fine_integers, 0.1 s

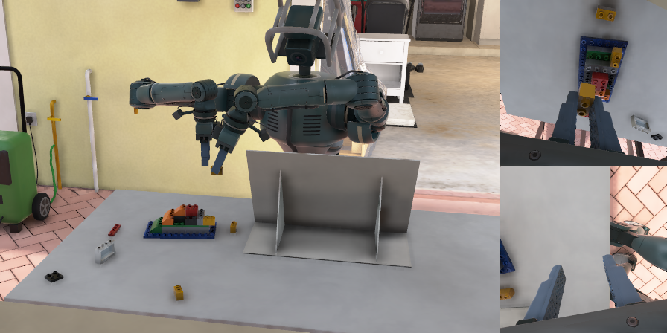R 332 -198 140, 0 0 -100, -91 -41 0, 45. L 485 -81 179, 9 -37 -93, 96 27 -1, 15. Base. Camera 1901 658 737, -86 -39 -33, -41 91 1
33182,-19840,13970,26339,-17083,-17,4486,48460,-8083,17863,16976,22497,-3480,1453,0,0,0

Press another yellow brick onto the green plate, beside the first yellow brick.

33170,-19843,13944,26336,-17094,-50,4486,49229,-9430,13062,15816,23155,-3171,0,4,2,0
